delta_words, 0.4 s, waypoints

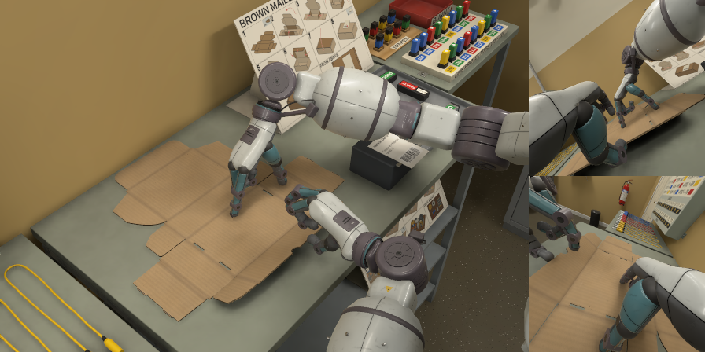R -17 934 959, 13 98 -14, -74 0 -67, 86, tips 20 -15 151, 22 128 153, 8 54 93. L 69 888 829, -52 72 46, 53 70 -48, 38, tips 22 -18 143, 22 -98 145, 8 -54 93. Base. Camera 952, 0 68 74, 100 0 0

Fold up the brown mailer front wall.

R right 3 down 22 near 1 ccw 1 tipright 1 close 15t499507501i502484504m500500500 L left 15 up 10 away 13 tipnear 1 tipright 1 close 3t501497500i500499500m500500500 B500500500
